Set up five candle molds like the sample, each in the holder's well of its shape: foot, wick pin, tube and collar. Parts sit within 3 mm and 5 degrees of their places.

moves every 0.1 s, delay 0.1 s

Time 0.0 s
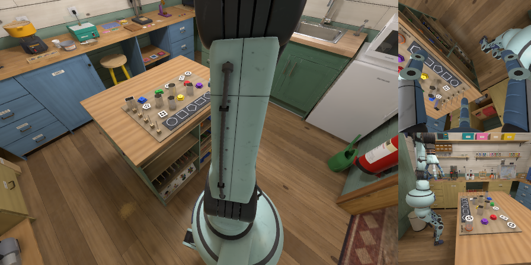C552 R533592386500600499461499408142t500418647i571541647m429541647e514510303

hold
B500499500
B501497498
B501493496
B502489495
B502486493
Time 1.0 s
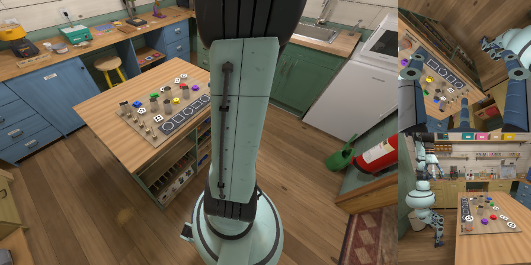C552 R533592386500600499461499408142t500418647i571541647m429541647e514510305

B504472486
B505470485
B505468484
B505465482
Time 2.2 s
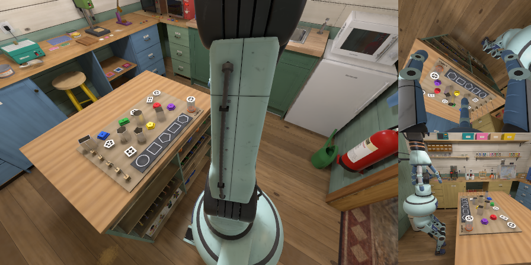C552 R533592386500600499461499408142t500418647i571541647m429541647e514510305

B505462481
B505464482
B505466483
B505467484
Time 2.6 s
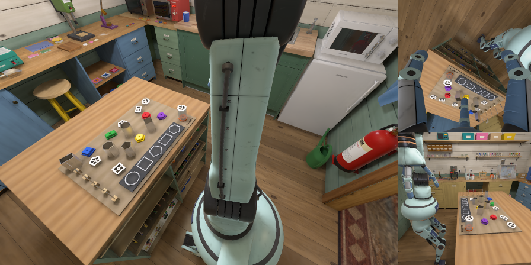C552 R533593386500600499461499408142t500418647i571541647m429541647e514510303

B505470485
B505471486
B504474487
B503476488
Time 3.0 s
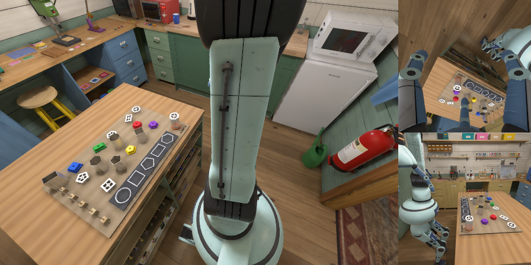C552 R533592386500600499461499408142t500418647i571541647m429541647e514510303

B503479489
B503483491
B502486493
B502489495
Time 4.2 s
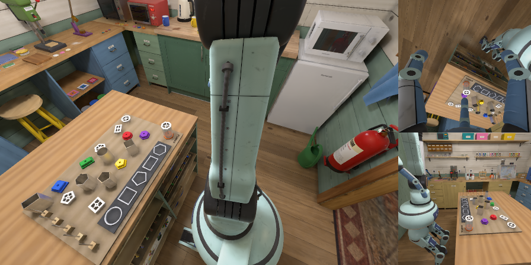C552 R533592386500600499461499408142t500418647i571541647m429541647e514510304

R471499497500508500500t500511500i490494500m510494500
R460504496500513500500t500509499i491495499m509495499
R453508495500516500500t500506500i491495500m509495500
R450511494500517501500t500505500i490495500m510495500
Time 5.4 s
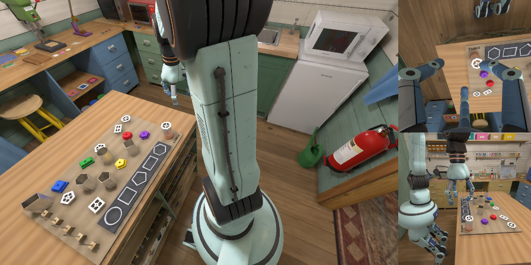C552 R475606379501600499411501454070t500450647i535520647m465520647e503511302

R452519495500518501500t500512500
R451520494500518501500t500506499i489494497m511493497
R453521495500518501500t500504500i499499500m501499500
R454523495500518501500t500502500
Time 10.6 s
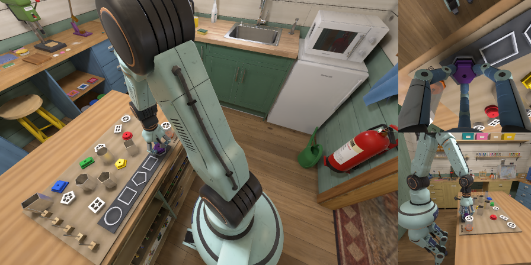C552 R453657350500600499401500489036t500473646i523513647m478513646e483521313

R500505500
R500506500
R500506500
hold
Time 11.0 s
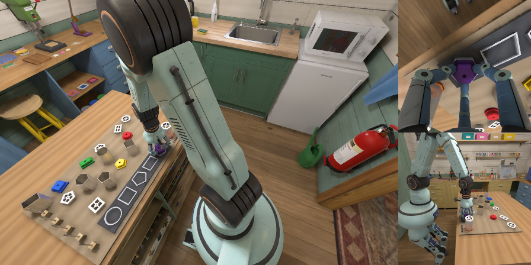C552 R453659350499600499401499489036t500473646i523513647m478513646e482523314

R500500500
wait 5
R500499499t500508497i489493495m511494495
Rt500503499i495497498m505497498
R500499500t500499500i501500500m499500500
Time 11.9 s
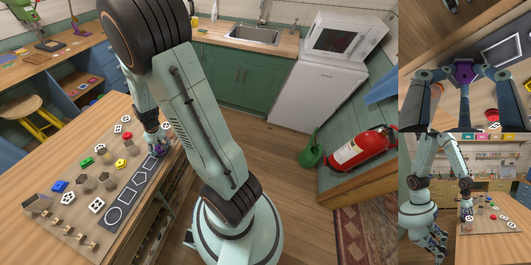C552 R453659350499600499401499489036t500473646i523513647m478513646e482523314

R500498500t500497500i503502500m498502500
R500491500t500496500i504503500m496503500
R499483500t500490500i509506500m490506500
R496473502t500492500i507504500m492505500
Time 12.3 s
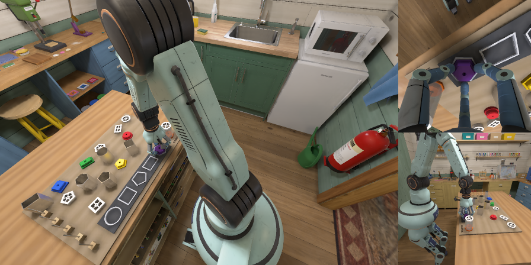C552 R453655350499600499401499489047t500468646i527516647m473516647e484521312

R490467505500501500500t500495500m495503500
R477467511499503500500m498501500
R465472517499504500500
R458482520500504499500
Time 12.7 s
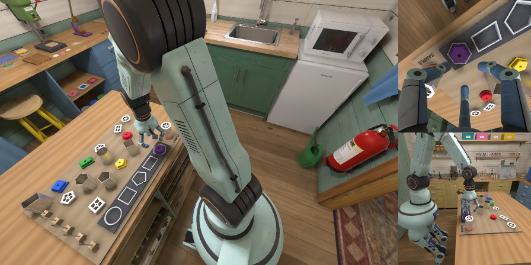C552 R446643353499600499400499491058t500463646i532518647m468519647e487518309

R454489522500504499500
R453497522500504500500
R454503522500504500500
R454510522501504500500
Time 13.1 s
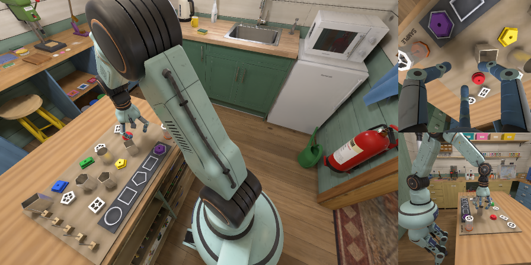C552 R426639363500600499400500497058t500463646i532518647m468519647e478524314

R456517520501504501500
R463525517500504501500
R471531514500504500500
R483528508
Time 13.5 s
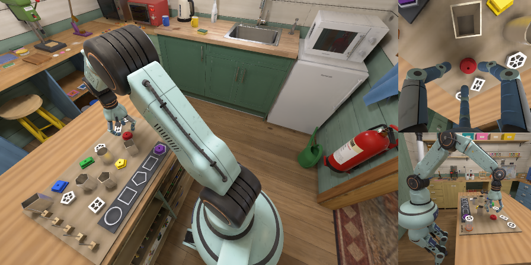C552 R409648371501600498400501504058t500463646i532518647m468519647e466538322

R493521503501501501500
R499510500
R501503500
hold
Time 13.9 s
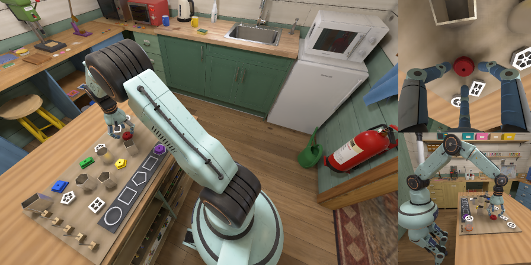C552 R405655372501600499400501505058t500463646i532518647m468519647e461545326

hold
R501509501t500505500i495498500m504497500
R501517502500501500500
R500517501i495497500m504497500
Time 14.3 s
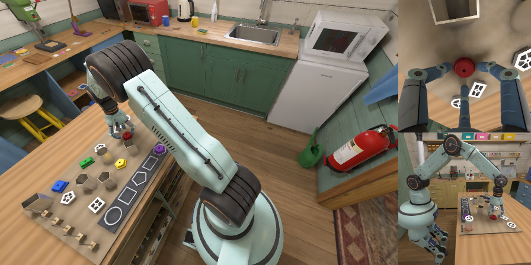C552 R406658373501600499400501506054t500465646i530518647m469518647e460546326

R500511500t500505500i496497500m505498500
R500506500i496497500m505498500
R500502500t500504500i496497500m505498500
Rt500504500i495498500m504497500
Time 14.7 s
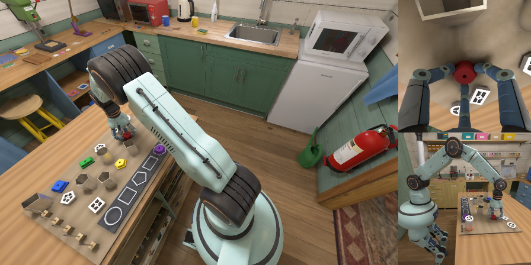C552 R406662373501600499400501506043t500471646i526514647m475515647e459548327

Rt500505500i495497500m500499500
Rt500501500i498499499m501499499
Rt500504498i494496497m506496497
Rt500508497i489494495m512494496
R500500500t500510496i486492494m514492495
R500493500m513493495
R500484500
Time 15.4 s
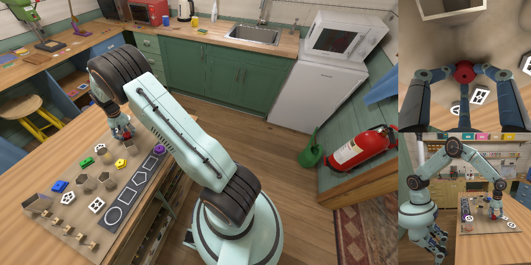C552 R406662373501600499400501506038t500473646i524514646m476513646e459548327

R500471500
R501462499
R501460496
R502465490500499500500
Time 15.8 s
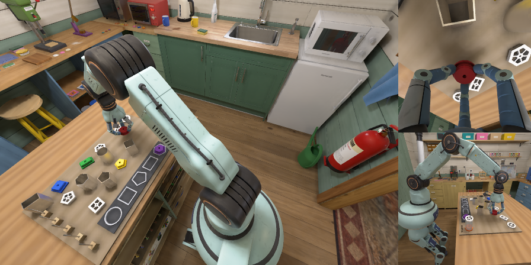C552 R406648372500600500400500506038t500473646i524514646m476513646e462543325

R504471476500497500500
R506477463500495500500
R507484454500495499500
R507489450500495499500
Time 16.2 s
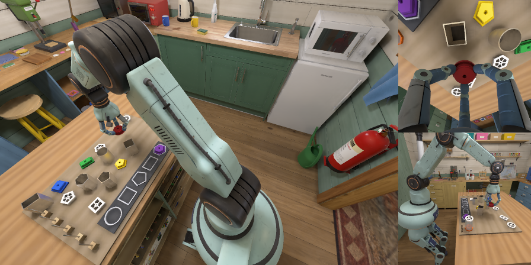C552 R408637360500600500400500501038t500473646i524514646m476513646e468533317

R508494449499495500500
R508497449499495500500
R508499448499495500500
R508501449500495500500
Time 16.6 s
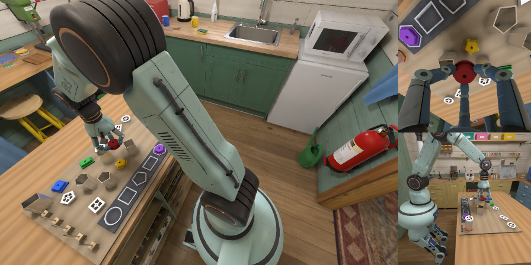C552 R411635338500600500400500494038t500473646i524514646m476513646e473524305

R508504449500495499500
R508505451499495499500
R508507451499495500500
R508509449499495500500
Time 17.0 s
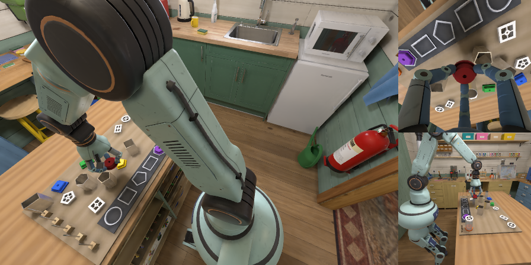C552 R415636316501600501401501486038t500473646i524514646m476513646e478519296

R508511449499495500500
R508513450499495500500
R507517452499495500500
R507520455499495500500
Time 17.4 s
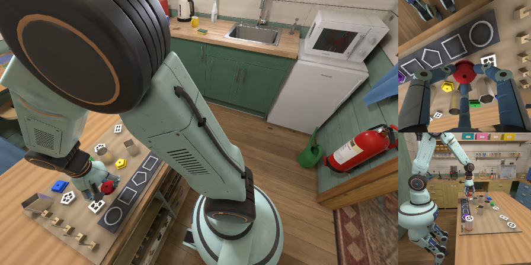C552 R418642294501600501402501479038t500473646i524514646m476513646e479517289

R506525460499495500500i488492495m513494495
R505528467500496500500
R503525480
R501518491499499500500
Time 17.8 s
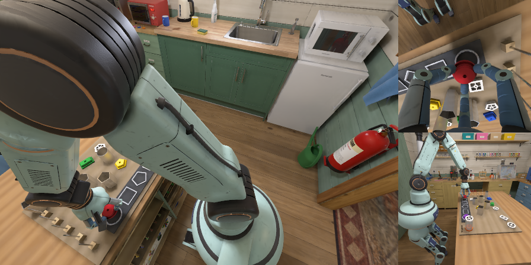C552 R421653279501600501404501472038t500473646i524513646m477514646e474520283

R501509498499499500500
hold
hold
R500500500
hold
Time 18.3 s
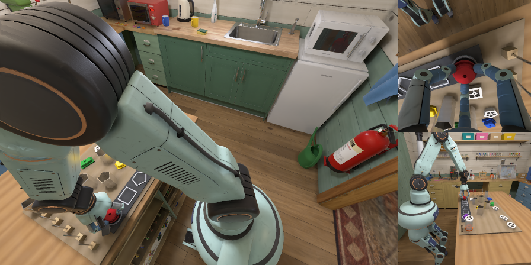C552 R421656277501600500404501472038t500473646i524513646m477514646e470522282

R500502500499500501500
R500505501498500501500
R500506501
R499505500
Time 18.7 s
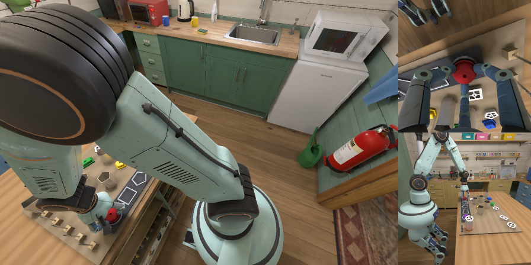C552 R421658277500600498404499472038t500473646i524513646m477514646e469523283

R499505500
R500506500
R500505500
R500500500
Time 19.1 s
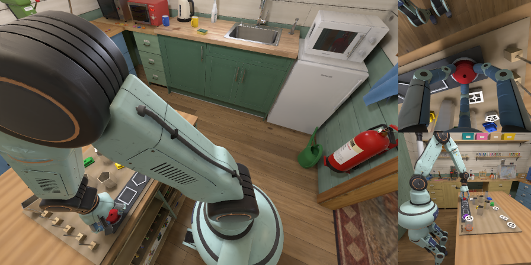C552 R421660278500600499404499472038t500473646i525513646m477514646e468524283

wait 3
Ri486493495
hold
Ri487494495m511494496
Rt500504499i494497498m506497498
R500499500t500499500i501500500m499500500
Rt500497500i502501500m498501500
R500499500t500496500i504502500m496502500
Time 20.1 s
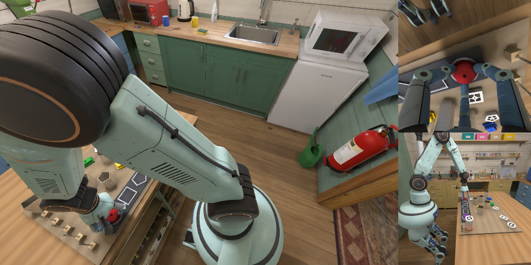C552 R421660277500600499404499472040t500472646i525514647m477514646e468523283

R500494500t500490500i509506500m490506500
R500488500i508505500m491505500
R498480501500499500500t500494500i505504500
R494472503500497500500
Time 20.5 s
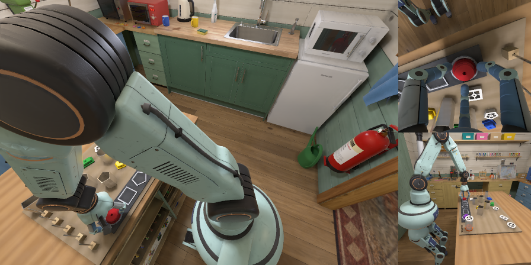C552 R421656278500600499404499471060t500462646i533518647m468519647e471521283

R484469507500493500500
R471471512500488500500
R461478515500485500500
R456484517500485500500
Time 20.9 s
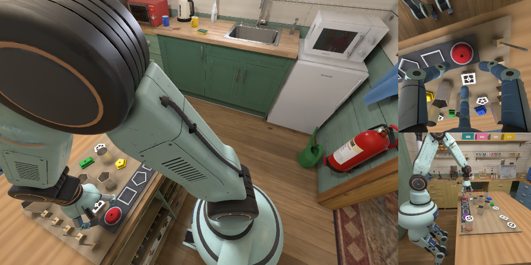C552 R411643281500600498409499459062t500461646i534519647m466520646e473520285

R455490519501485500500
R454494519501485500500
R453497519501485501500
R454500518501485501500
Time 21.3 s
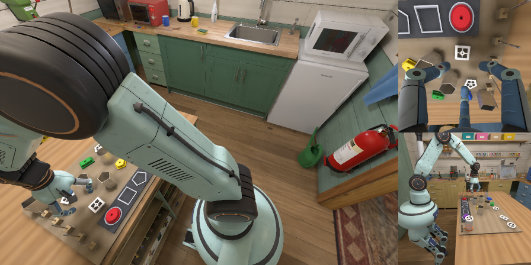C552 R394639288501600499419500441062t500461646i534520647m466520646e464526287

R453504519501485501500
R454507519500485501500
R454511518500485501500
R455515518501485501500
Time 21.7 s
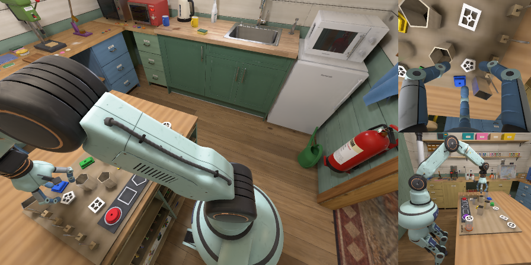C552 R374640297501600499435500424062t500461646i534520647m466520646e451539290

R460521516501486501500
R468526512501487501500
R478526508501490501500
R488521505500494501500
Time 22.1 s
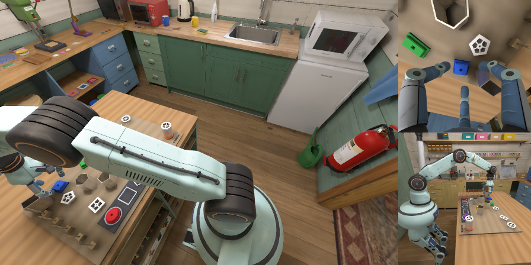C552 R357649303501600500452500412062t500461646i534520647m466520646e438558293

R496512502
R499505500
hold
hold
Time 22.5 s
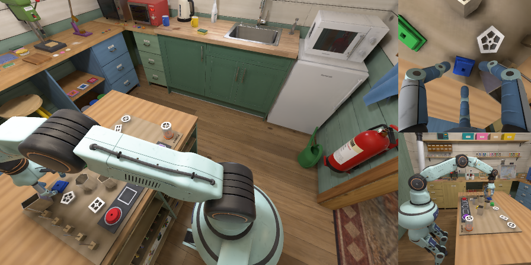C552 R354655305501600499457500410062t500461646i534520647m466520646e435565293

R500501500t500501500i499499500m501499500
R500508500501500500500t500505500i495497500m504497500
R500516500
R499517500t500505500i495497500m504498500
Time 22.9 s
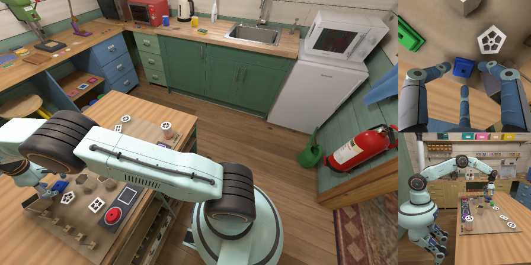C552 R354658304501600500457500410057t500464646i531518647m468518646e435565293

R499513501t500504500i495497500m504498500
Rt500504500i495497500m504498500
R501502500t500504500i495497500m504498500
Rt500504500i495497500m504498500
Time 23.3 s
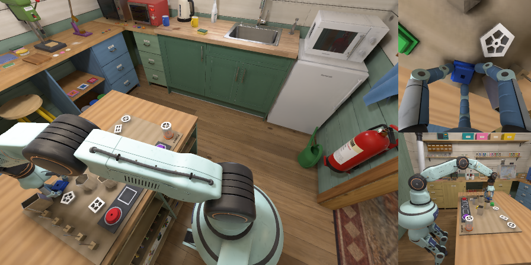C552 R354662305501600500457501410045t500469646i526515647m473516646e434568293

R500501500t500499500i495497500m504498500
Rt500499500i495497500m501499500
Rt500503499i496498498m502499499
Rt500508498i492496497m507496498
R500500500t500512496i488493494m512494495
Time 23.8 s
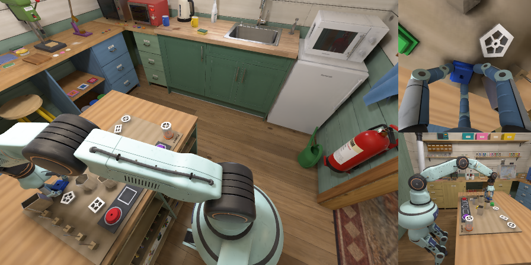C552 R354662305501600500457500410043t500469647i524514647m474514647e434568294

R500494500i487492494m513493495
R500485500
R505472499500501500500i486491494
R513463498500503500500
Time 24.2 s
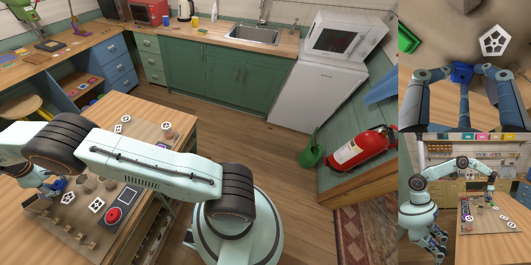C552 R354657305501600500457501410041t500472646i525515647m475514646e436564293

R525461497500503500500
R535465495500504500500
R543472494500504499500
R547479494500504499500
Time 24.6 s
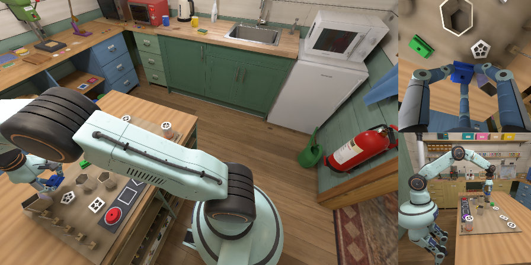C552 R364643303500600500453500412041t500472646i525514647m475514646e444549292

R549485494500504499500
R550489494500504499500
R550492493500504499500
R551496493500504499500
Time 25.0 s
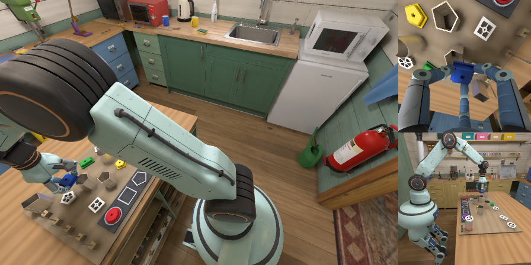C552 R384636300500600501448501415041t500472646i525514647m475514646e459531291

R552500493500503499500
R551503494500503499500
R550507494500504499500
R547511494499504499500
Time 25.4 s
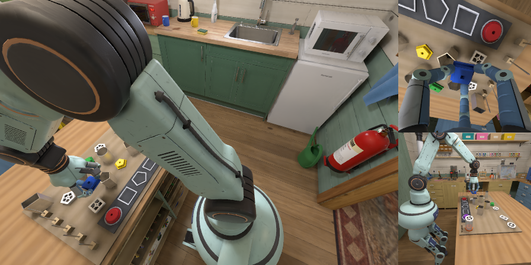C552 R407636297500600501443501418041t500472646i525514647m475514646e475519289

R544519494499504499500
R539526495500503500500
R524531497500502500500
R511532499
